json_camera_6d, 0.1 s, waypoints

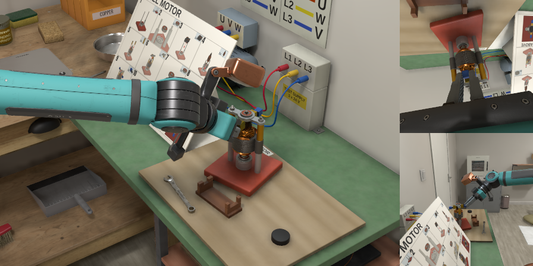R 63 -7 1235, 47 19 86, -79 -34 51, 12. Camera 853, 0 -83 -56
{"arm": {"position": [0.063, -0.007, 1.235], "rotation": [-0.391, 0.920, 0.014, -0.790, -0.343, 0.509], "gripper": 0.012}}

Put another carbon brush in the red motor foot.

{"arm": {"position": [0.065, -0.008, 1.237], "rotation": [-0.386, 0.922, 0.011, -0.795, -0.339, 0.502], "gripper": 0.000}}
